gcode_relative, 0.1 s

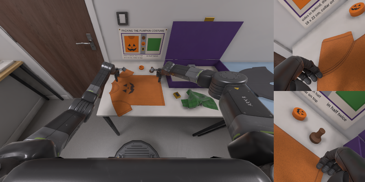R 658 -194 838, 0 0 -100, 100 0 0, 50, tips 15 14 124, 21 79 125, 4 79 125, -12 80 122, -27 82 109. L 665 173 837, 0 0 -100, -100 0 0, 49, tips 15 -15 124, 21 -79 125, 4 -79 125, -12 -80 122, -27 -81 109. Base. Head 0 52. Camera 76 -1 1420, 60 0 -80, 0 -100 0

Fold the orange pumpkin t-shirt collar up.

T1 G91 G1 X0.2 Y0.5 Z-2.4 A0.0 B0.0 C0.0 S50.0
T2 G91 G1 X0.1 Y-0.2 Z-2.5 A0.0 B0.0 C0.0 S50.0
